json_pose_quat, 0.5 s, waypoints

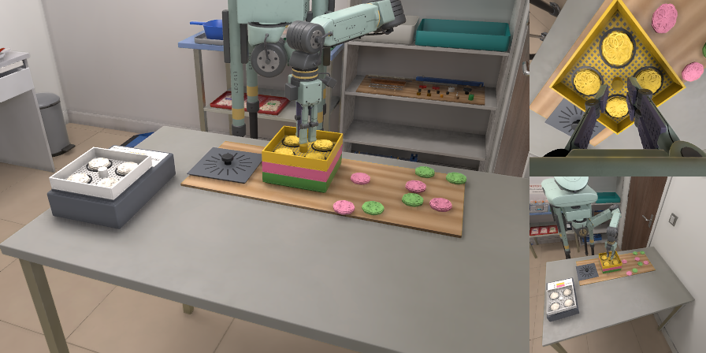R 553 138 129, 0 0 -100, 83 55 0, 30. Base. Camera 1719 247 656, -86 -16 -49, -17 99 -2
{"arm": {"position": [0.553, 0.138, 0.129], "rotation": [0.001, -0.472, -0.881, 0.000], "gripper": 0.030}, "base": [0.000, 0.000, 0.000]}

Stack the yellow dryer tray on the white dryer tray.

{"arm": {"position": [0.552, 0.138, 0.101], "rotation": [0.001, -0.473, -0.881, -0.001]}}
